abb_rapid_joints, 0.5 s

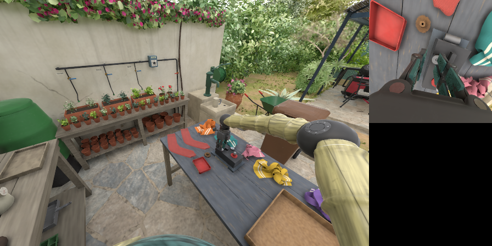R joints 102 -11 50 60 125 63 -15, 824 258 140, 0 -1 -100, 96 -29 0, 28. Torso joints 743. Base. Camera 120 55 810, 65 51 -56, 62 -78 0
MoveAbsJ [102.5,-11.2,50.2,60.2,125.1,62.6,-15.2], vmax, fine, tool0;
g_MoveTo 27.6;
Set_torso [742.9];
Set_base [0.0,0.0,0.0];

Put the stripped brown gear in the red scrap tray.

MoveAbsJ [95.6,-19.6,49.5,50.0,124.1,63.1,-13.9], vmax, fine, tool0;
Set_torso [744.3];
